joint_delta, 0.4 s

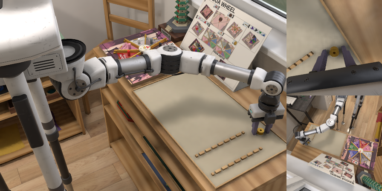R joints -16 81 86 61 99 89 -125, 871 -165 19, -1 0 -100, 99 -17 -1, 40. Torso joints 606. Base. Camera 243 -871 939, 19 74 -65, 96 -29 -4

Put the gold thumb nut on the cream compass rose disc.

R500500500500500500500460 B500500500
